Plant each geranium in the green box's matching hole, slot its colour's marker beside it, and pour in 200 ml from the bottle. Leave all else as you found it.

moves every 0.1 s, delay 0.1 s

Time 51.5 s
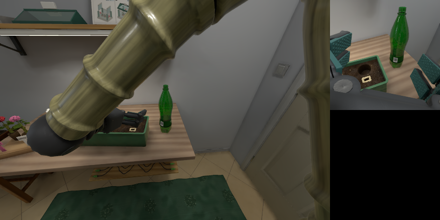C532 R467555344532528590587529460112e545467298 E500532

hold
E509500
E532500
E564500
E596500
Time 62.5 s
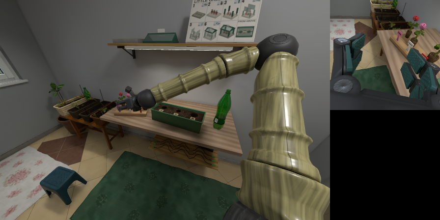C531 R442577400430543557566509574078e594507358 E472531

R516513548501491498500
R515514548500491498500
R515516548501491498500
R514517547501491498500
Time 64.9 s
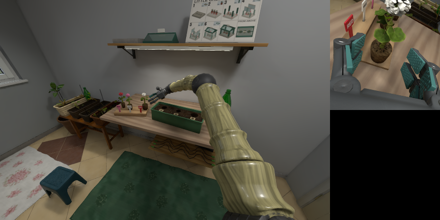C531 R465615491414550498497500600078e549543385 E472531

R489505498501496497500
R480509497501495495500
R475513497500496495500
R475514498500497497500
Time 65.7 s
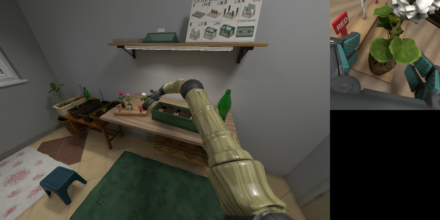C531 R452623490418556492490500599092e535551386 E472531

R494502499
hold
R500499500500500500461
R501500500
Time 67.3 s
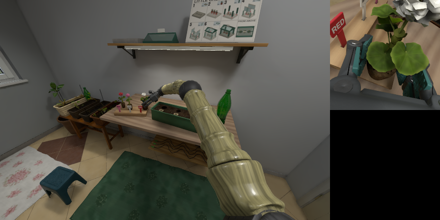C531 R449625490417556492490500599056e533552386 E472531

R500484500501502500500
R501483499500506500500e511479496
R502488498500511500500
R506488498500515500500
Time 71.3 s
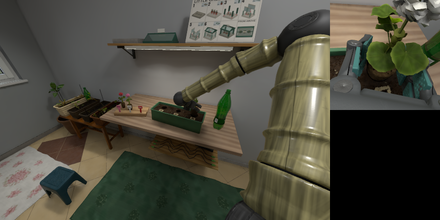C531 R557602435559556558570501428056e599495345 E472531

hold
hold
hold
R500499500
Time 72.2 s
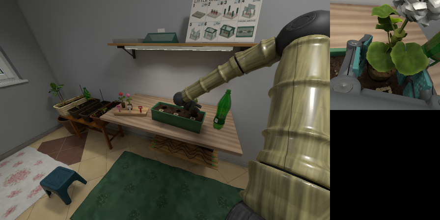C531 R557603436559556558569501428056e598495345 E472531

R505510499
R504514499e501507506
R501515499e499508508
R499513499e497507508
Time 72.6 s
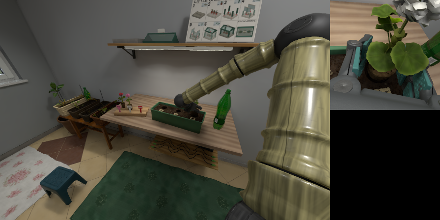C531 R559606436559556558570501428056e599497347 E472531

R499511499e497506506
R500509499e498505505
R500507499e499504504
R499504500
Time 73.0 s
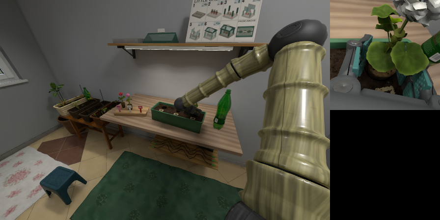C531 R559612435559556558569501428056e598499349 E472531

hold
hold
R500499499
R500499499500500500514
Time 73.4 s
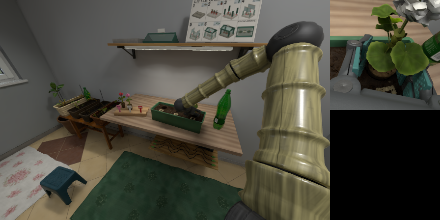C531 R559613435559556558570501428056e597500350 E472531

hold
R499498500
hold
hold
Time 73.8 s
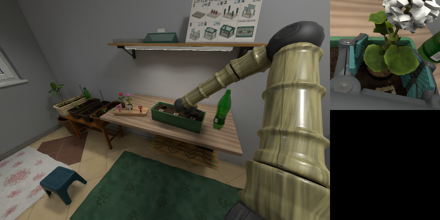C531 R559613435559556558569500428070e597500350 E472531

R500499499
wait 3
R499500499498500502500
R498500498495500505500
R497500497492500509500e521505492
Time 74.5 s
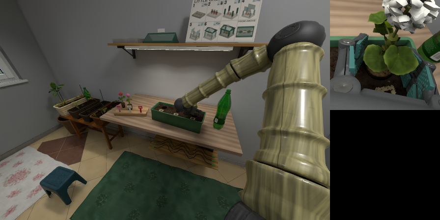C531 R559613435559557557569500428070e598500349 E472531

R497500496490500511500
R496500497489500512500e527510491
R495501496488500512500e526513493
R496501496488500512500e525514493
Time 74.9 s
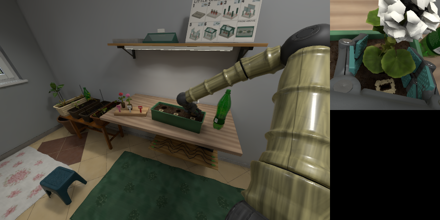C531 R558613434551571549569501428070e608503346 E472531

R496501496489500512500e524515494
R495501496489500512500e522516496
R494501495489500511500e520517497
R494502494491500510500e516515498
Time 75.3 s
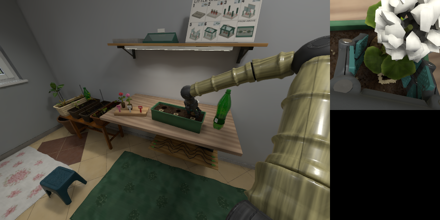C531 R555614432534588533569500428070e618509344 E472531

R494501493493500508500e511511499
R492496492496500504500e505504499
R491494492
R493495495
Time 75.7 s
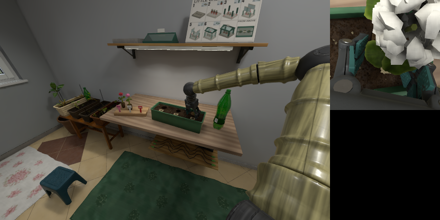C531 R553614429524594523569500428070e623514343 E472531

hold
hold
hold
R496490496
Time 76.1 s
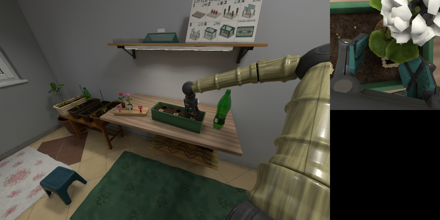C531 R551612428524594523569500428070e623513343 E472531

R492481492
R489479493
R486484497500499500500e493493500
R474490502501496499500e483491508
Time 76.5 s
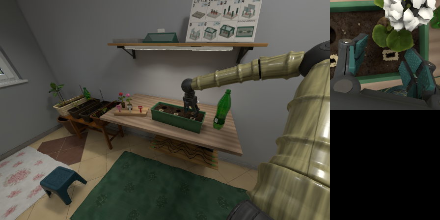C531 R548606426524594523569500428070e622509341 E472531

R462494506502494498500e469487515
R453496508503493497500e459485518
R448498509503492497500e455486519
R448499510503492498500e454488519
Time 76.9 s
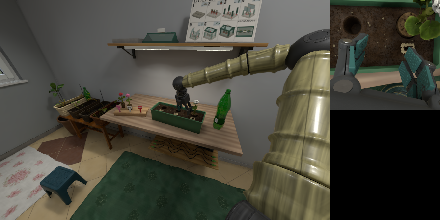C531 R536604428524593527574500432070e609504346 E472531

R449501511503492498506e455491518
R449501511504491498500e456493516
R448500511505491498500e456495514
R447499512505491498500e455496513
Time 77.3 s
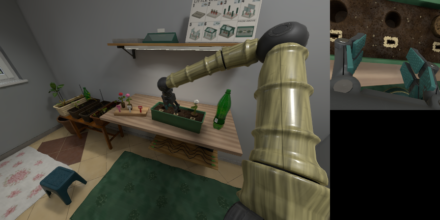C531 R510604432524591535582499443076e588499354 E472531

R448500512505491498500e456498512
R449500513505491498500e457499511
R451500514505490498500e458501509
R450499514506490498500e459502508
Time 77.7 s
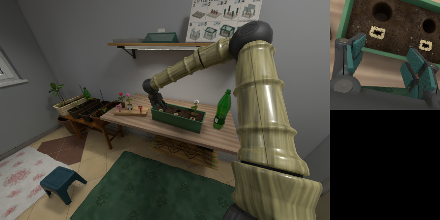C531 R487604438523587544589500455076e568498360 E472531

R450500515507490498500
R450500518507489499500
R451502520507489499500e462509507
R452502521507489499500e463511507
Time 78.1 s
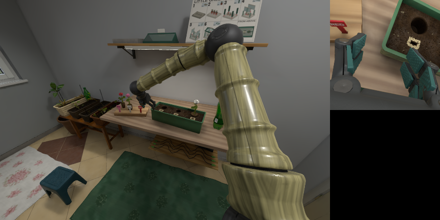C531 R465605444518582554595500469076e549500363 E472531

R453503523508489499500e464512506
R453504525509488499500e465514506
R454505526509488499500e466517507
R456505528508489500500e468518506
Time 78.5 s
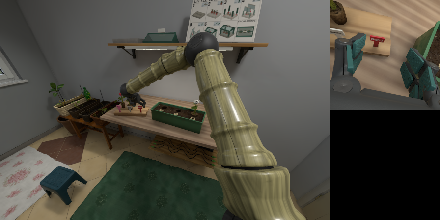C531 R444607454510575565599500485076e532506366 E472531

R456506528508489500500e469520506
R457507528509488500500e470522506
R460507528509489501500e473523506
R470507524507492501500e479521505
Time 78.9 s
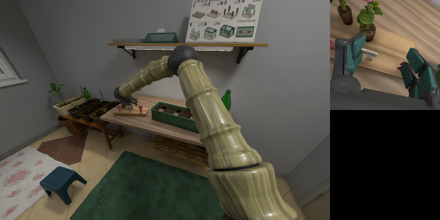C531 R424610465498568574600500502076e517515369 E472531

R480505519505494501500e486516504
R491502511
hold
hold
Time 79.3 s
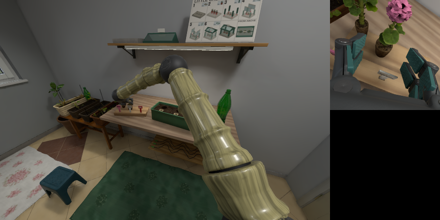C531 R414613473491563577599500511076e510523371 E472531

hold
hold
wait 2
R501499500
hold
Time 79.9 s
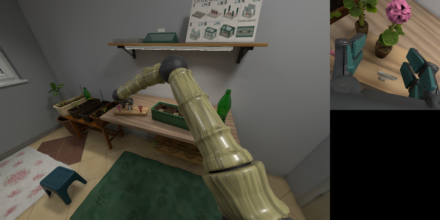C531 R414613473491562578599501511076e510522371 E472531

R500499500
hold
hold
R498506509501499500492
R497513518
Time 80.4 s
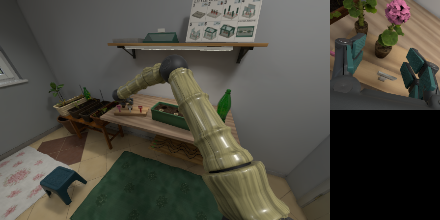C531 R414613473491562578599501511076e510522371 E472531

R497519523501500499500
R497519523e491527509
R498514519e494523508
R499511515
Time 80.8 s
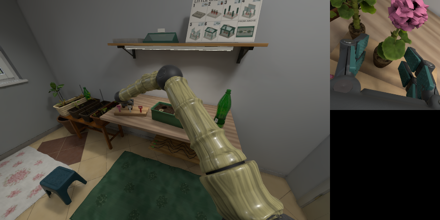C531 R412621484491561578599500512068e506532374 E472531

R499508511
R499508508
R499503505
hold
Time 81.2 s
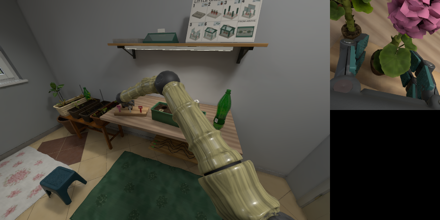C531 R412625488491561579599500512068e504538375 E472531

R500499500
R500500500500500500475
hold
hold
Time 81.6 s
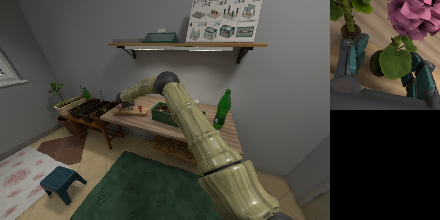C531 R412625489491561579599500512068e503539375 E472531

hold
hold
hold
hold
hold
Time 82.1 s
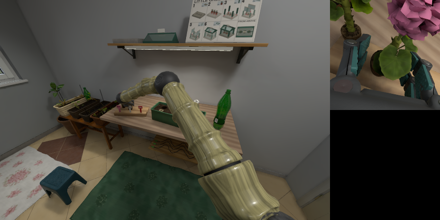C531 R412625489491561579599500512052e503539375 E472531

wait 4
R499500499
hold
hold
hold
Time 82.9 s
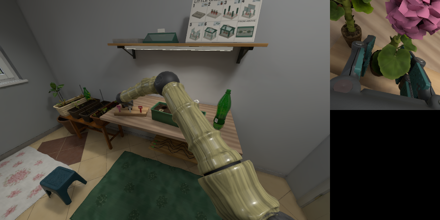C531 R412625489491561579599500512046e503539375 E472531

R500492499
R502484499500501500500
R510478497500506500500
R521476493500510500500e509482497
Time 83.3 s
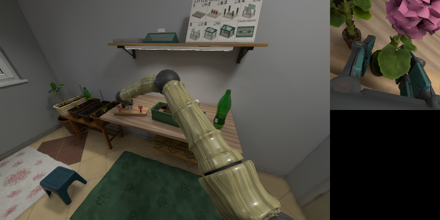C531 R413621488492561579600500510046e504537375 E472531

R534476490500513500500
R545476488499514500500
R549477486499514500500
R550478485500514500500e527471493
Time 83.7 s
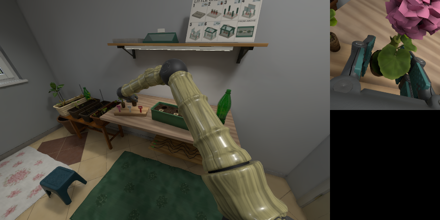C531 R429610484507561579600500491046e510526372 E472531

R550479486500514499500e527474493
R551479486499514499500e526475492
R551479485499514500500e526476491
R550480485499515500500e524478491
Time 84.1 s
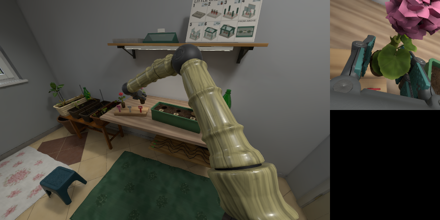C531 R450601478522561576596500472046e522513369 E472531

R551482486499517499500e521482492
R551485486500518499500e520484492
R553491485500518499500e521487493
R553498485499517500500e521490495
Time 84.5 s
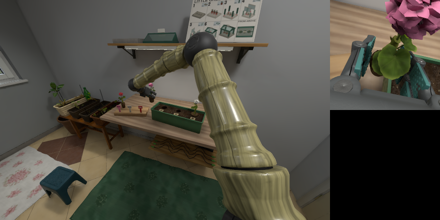C531 R473594472540561568586500449046e533505365 E472531

R552506485499515500500e521494497
R549513486500514500500e520498500
R535518490500511499500e511503503
R520519494500507499500e503506505
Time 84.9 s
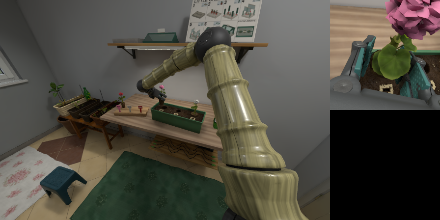C531 R492596467552562559575501434046e542501364 E472531

R508512497500504499500
hold
R501499499
hold
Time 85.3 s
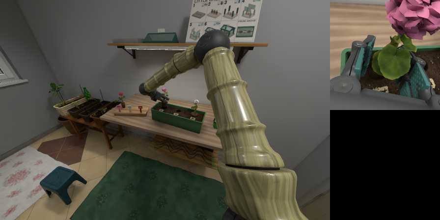C531 R498602465556561555570500429046e543503365 E472531

hold
hold
R499505499
R498510499
R498513500
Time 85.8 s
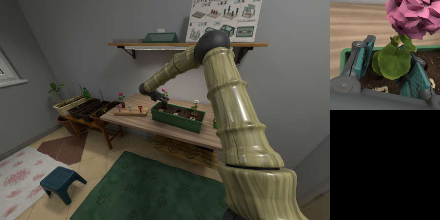C531 R498603465556562555570500429046e543504366 E472531

R499512500
R500512500
R500512499
R499510499e501507504
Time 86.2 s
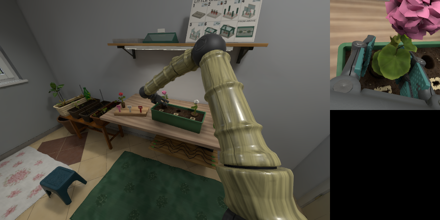C531 R498609465556561555570500429046e541506367 E472531

R499508500e502506504
R500507500
R500506499
hold
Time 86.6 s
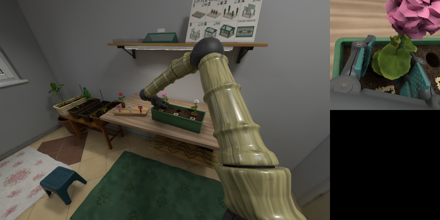C531 R497613465556561555570500429046e540508369 E472531

hold
hold
R500500500500500500514
hold
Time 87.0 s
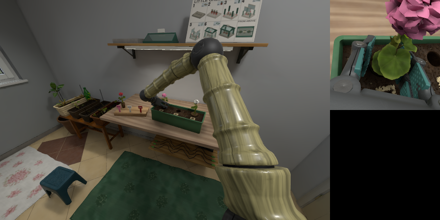C531 R498614465556561555570500429046e540509369 E472531

hold
hold
hold
hold
R498500499497500503500
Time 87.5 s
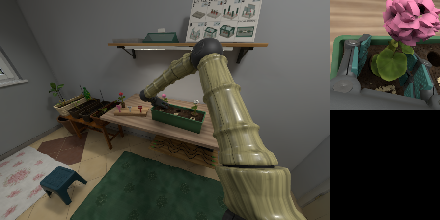C531 R498614465556561555570500429060e540509369 E472531

R497500498494500507500
R498500497491500510500
R497501496488500512500
R496501496487500513500e530509505
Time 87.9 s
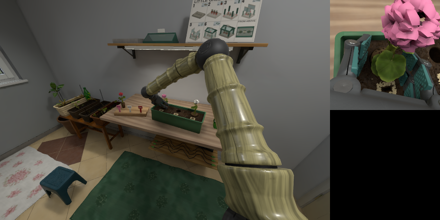C531 R496614464549573548570500429060e546509369 E472531

R496502496487500513500e530512506
R496502496488500513500e528513506
R495502495488500512500e525514506
R494502494490500511500
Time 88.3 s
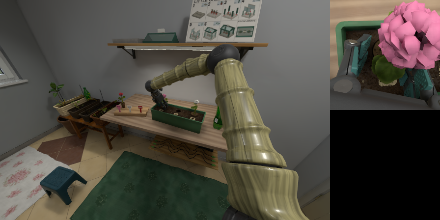C531 R495615462533589532570500429060e558513372 E472531

R492501493492500509500
R490497490495500505500
R491494491498500502500
R493495494
